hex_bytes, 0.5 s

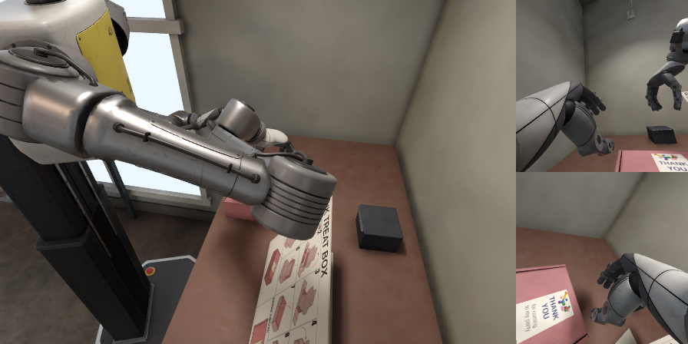R 35 562 703, 1 100 6, 88 -4 48, 49, tips 13 18 134, 25 84 136, 7 84 136, -11 84 131. L -90 580 904, 79 44 -43, -58 77 -26, 59, tips 13 -13 134, 25 -88 135, 6 -89 135, -11 -89 131. Base. Camera 1551, -1 65 76, 100 1 0

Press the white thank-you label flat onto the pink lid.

8097FF74E80080080086E8008008008008008008008008008008008008187777AF8008008006F7800800800800800800800800800800800800800800800
